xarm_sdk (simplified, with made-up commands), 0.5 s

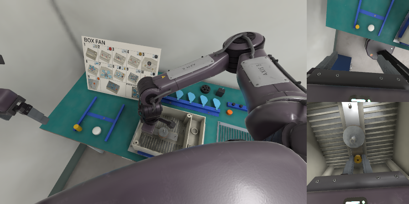R 340 -86 41, 0 0 -100, -78 62 0, 21. L 400 287 298, 0 -1 -100, -42 -91 0, 110. Base. Camera 121 -21 651, 50 -17 -85, -32 -95 0
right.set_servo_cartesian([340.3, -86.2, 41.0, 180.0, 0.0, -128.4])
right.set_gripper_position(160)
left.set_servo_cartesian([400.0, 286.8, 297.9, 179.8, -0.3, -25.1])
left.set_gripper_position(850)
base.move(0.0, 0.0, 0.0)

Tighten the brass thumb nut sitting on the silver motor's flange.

right.set_servo_cartesian([339.9, -86.2, 40.5, 180.0, -0.1, -162.2])
right.set_gripper_position(3)
left.set_servo_cartesian([399.8, 286.8, 298.1, 179.9, -0.3, -25.1])
base.move(-0.2, 0.1, 0.0)
